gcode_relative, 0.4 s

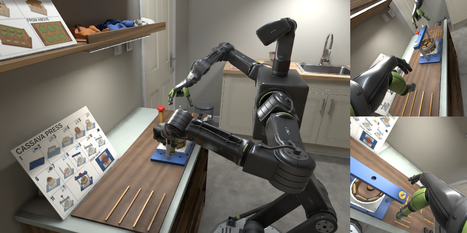R 462 -115 232, -1 0 -100, 100 0 -1, 96, tips 16 -12 123, 23 104 125, 6 100 126, -10 40 66, -22 39 59. L 391 333 238, 15 -21 -97, -56 79 -26, 35, tips 15 -22 124, 24 -72 125, 6 -72 125, -10 -40 66, -21 -39 60. Base. Camera 164 1076 699, 24 -88 -40, -96 -27 0

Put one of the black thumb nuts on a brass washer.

T1 G91 G1 X0.1 Y-0.6 Z16.5 A0.0 B0.0 C0.0 S78.4
T1 M100 (thumb) -0.9 13.6 1.1
T1 M100 (index) 1.0 -13.3 0.1
T1 M100 (middle) -0.1 -11.1 -0.4
T2 G91 G1 X0.0 Y0.0 Z0.0 A0.0 B0.0 C0.0 S35.7
